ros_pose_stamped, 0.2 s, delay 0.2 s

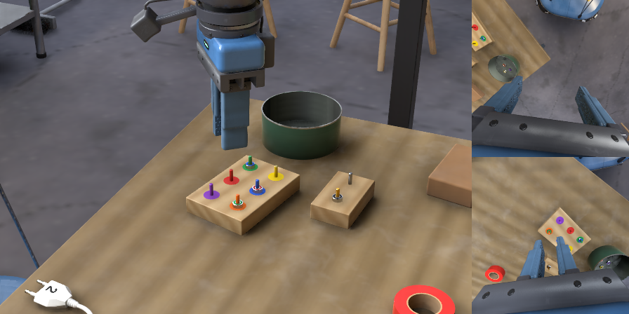R 444 -431 123, -1 0 -100, 0 100 0, 24. L 524 -95 266, 0 0 -100, 0 100 0, 94. Camera 231 -1177 554, 24 82 -51, 96 -29 -1
right_pose: {position: {x: 0.4444, y: -0.4310, z: 0.1231}, orientation: {x: 0.000, y: -1.000, z: 0.000, w: 0.006}}
right_gripper: {position: 0.0241}
left_pose: {position: {x: 0.5237, y: -0.0948, z: 0.2659}, orientation: {x: 0.000, y: 1.000, z: 0.000, w: 0.000}}
left_gripper: {position: 0.0940}

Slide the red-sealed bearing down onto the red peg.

right_pose: {position: {x: 0.4813, y: -0.4121, z: 0.0743}, orientation: {x: 0.000, y: -1.000, z: 0.000, w: 0.001}}
left_pose: {position: {x: 0.5235, y: -0.0949, z: 0.2659}, orientation: {x: 0.000, y: 1.000, z: 0.000, w: 0.000}}
